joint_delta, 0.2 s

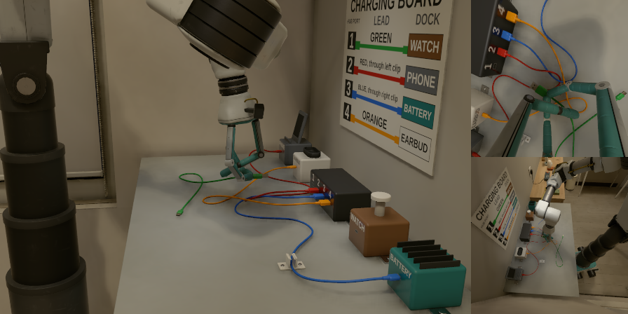R joints 47 48 -72 113 -132 86 86, 414 -168 33, 15 -8 -99, -90 40 -17, 31, tips 0 53 154, 6 -2 168, -5 -3 168. Torso joints 447. Base. Camera -8 -1017 362, 40 88 -27, 91 -41 0

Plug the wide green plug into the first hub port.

R515499496416522430348505t500500500i484499492m514500493 B500500500
